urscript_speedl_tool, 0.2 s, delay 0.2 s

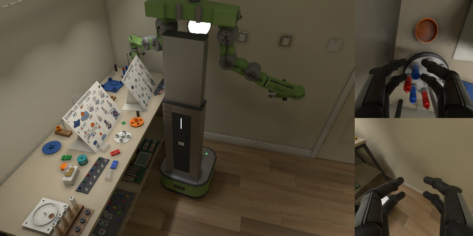R 684 995 1464, -22 54 81, 96 0 26, 40, tips 18 -28 147, 18 28 146, -18 28 146, -18 -28 147. L -387 1065 2021, 0 100 0, -5 0 -100, 29, tips 18 22 147, 18 -22 146, -18 -22 146, -18 23 147. Base. Camera 1150, -1 64 77, 100 1 0

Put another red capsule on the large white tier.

speedl(in_tool([0.000, 0.000, 0.000, 0.00, 0.00, 0.00]), a=5) # right
rq_move(173) # right
set_thumb([0.000, 0.000, 0.000]) # right
set_index([0.000, 0.000, 0.000]) # right
set_middle([0.000, 0.000, 0.000]) # right
set_ring([0.000, 0.000, 0.000]) # right
speedl(in_tool([-0.001, 0.000, -0.073, 0.00, 0.00, 0.00]), a=5) # left
rq_move(197) # left
set_thumb([0.000, 0.000, 0.000]) # left
set_index([0.000, 0.000, 0.000]) # left
set_middle([0.000, 0.000, 0.000]) # left
set_ring([0.000, 0.000, 0.000]) # left
set_base([0.000, 0.000, 0.00])
